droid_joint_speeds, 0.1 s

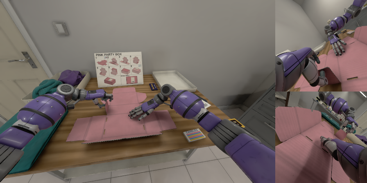R joints 81 30 -46 70 89 -78 -70, 560 -117 -19, 3 6 -100, -3 100 6, 31, tips 56 104 74, 27 144 96, 4 155 100, -17 145 97. L joints 85 33 -44 62 108 -64 -68, 632 118 62, 13 -40 -91, -28 86 -42, 17, tips 19 -26 106, 17 -73 108, 6 -43 75, -10 -40 66. Torso joints 367. Base. Camera 188 -11 462, 80 -11 -58, -13 -99 0

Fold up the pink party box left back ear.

[0.01, -0.01, 0.00, -0.02, 0.00, 0.00, -0.01, 0.84, 0.000, 0.000, 0.000, 0.000, 0.000, 0.000, 0.000, 0.000, 0.000, 0.000, 0.000, 0.000, 0.21, -0.35, -0.31, -0.19, -0.44, 0.14, 0.24, 0.79, -0.009, 0.013, 0.012, 0.000, 0.000, 0.000, 0.000, 0.000, 0.000, 0.000, 0.000, 0.000, -0.001, 0.000, 0.000, 0.00]
